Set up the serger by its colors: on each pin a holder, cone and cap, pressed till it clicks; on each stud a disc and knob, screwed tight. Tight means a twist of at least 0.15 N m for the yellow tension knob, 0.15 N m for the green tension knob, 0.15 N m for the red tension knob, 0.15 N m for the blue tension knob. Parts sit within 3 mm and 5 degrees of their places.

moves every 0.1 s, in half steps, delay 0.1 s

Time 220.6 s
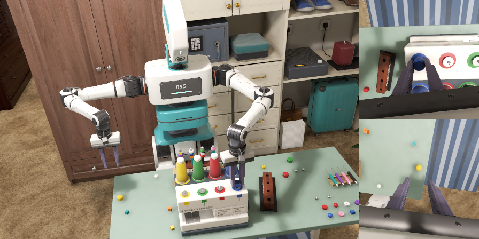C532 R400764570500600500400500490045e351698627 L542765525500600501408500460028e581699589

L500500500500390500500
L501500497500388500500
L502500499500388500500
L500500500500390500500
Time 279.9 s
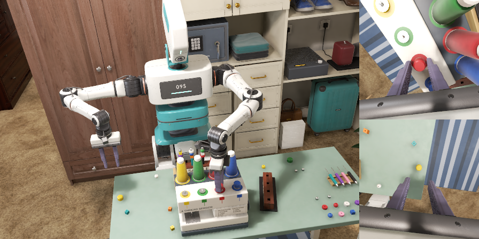C532 R400764570500600500400500490045e351697627 L523766523500600500523500597038e568698584

L500500500500584500500
L499500498500602500500
L499500498500610500500
L499500498500610500500
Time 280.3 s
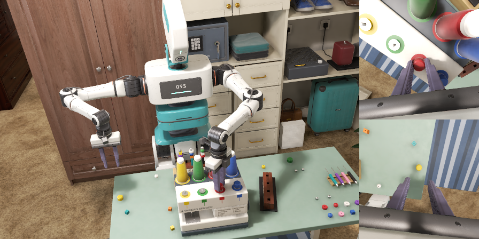C532 R401764570500600500400500490045e351697627 L523765524500600500570500572028e568698584

L499500498500610500500
L499500498500612500500
L499500498500612500500
L499500498500610500500
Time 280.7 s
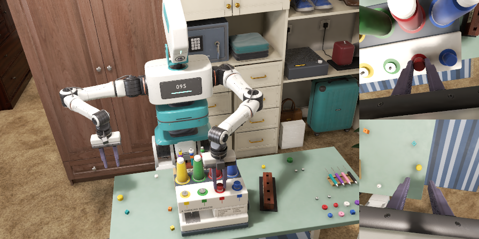C532 R401764570500600500400500490045e351697627 L523766524500600500599500486028e568698584

L499500498500610500500
L499500498500612500500
L497500499500612500500
L497500499500610500500
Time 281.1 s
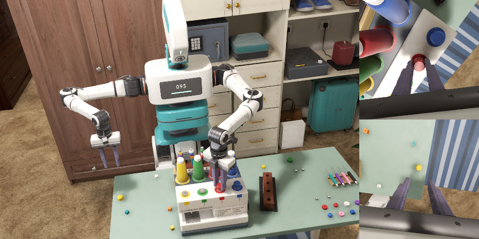C532 R400764570500600500400500490045e351697627 L523766524500600500565500424028e568698584

L497500499500610500500
L497500499500612500500
L497500499500612500500
L497500499500610500500
